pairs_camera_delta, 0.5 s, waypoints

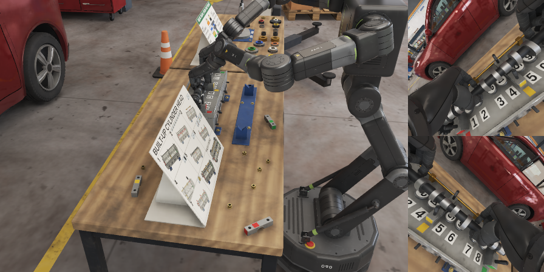R 14 -294 1724, -3 84 55, -100 -5 1, 3, tips 16 34 124, 16 59 126, 7 45 63, -10 42 56, -22 42 51. L -21 -189 1565, -3 83 55, 95 20 -25, 4, tips 16 -34 124, 16 -60 126, 7 -45 62, -10 -42 56, -22 -42 51. Base. Camera 860, -1 -84 -55

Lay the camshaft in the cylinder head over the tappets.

R: position x=+1 y=+7 z=+4 rotation rx=+0.0 ry=-0.1 rz=+0.0 grip=-3 thumb thumb_x=+3 thumb_y=+32 thumb_z=-15 index index_x=+7 index_y=-36 index_z=-19 ring ring_x=+0 ring_y=-1 ring_z=+0 little little_x=+0 little_y=+0 little_z=+0 | L: position x=+1 y=+5 z=+4 rotation rx=+0.1 ry=+0.0 rz=+0.1 grip=-4 thumb thumb_x=+2 thumb_y=-33 thumb_z=-16 index index_x=+6 index_y=+35 index_z=-19 middle middle_x=+0 middle_y=+0 middle_z=+0 ring ring_x=+0 ring_y=-1 ring_z=-1 little little_x=+0 little_y=+0 little_z=+0 | base forward=+0 left=+0 turn_left=+0.0
